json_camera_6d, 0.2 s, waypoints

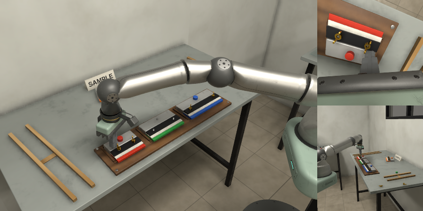R -160 134 982, -5 79 60, -43 53 -73, 0. Camera 768, 0 -79 -61
{"arm": {"position": [-0.160, 0.134, 0.982], "rotation": [0.902, 0.298, -0.313, -0.429, 0.528, -0.733], "gripper": 0.000}}

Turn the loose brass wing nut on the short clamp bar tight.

{"arm": {"position": [-0.146, 0.123, 0.996], "rotation": [0.903, 0.270, -0.335, -0.430, 0.549, -0.716], "gripper": 0.000}}
